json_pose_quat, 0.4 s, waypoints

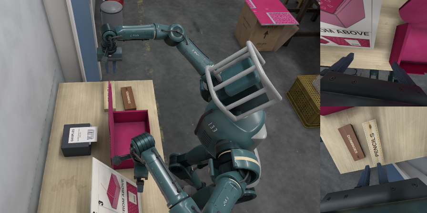R 567 -283 145, 1 1 -100, 99 15 1, 21. L 386 229 112, 0 0 -100, 0 -100 0, 110. Base. Camera 376 657 1014, -5 -64 -76, -100 -2 7
{"right": {"position": [0.567, -0.283, 0.145], "rotation": [0.000, -0.654, -0.757, -0.007], "gripper": 0.021}, "left": {"position": [0.386, 0.229, 0.112], "rotation": [0.000, 1.000, 0.000, 0.000], "gripper": 0.110}, "base": [0.000, 0.000, 0.000]}

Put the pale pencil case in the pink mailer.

{"right": {"position": [0.567, -0.283, 0.144], "rotation": [-0.001, -0.654, -0.756, -0.005], "gripper": 0.000}, "left": {"position": [0.386, 0.229, 0.111]}}
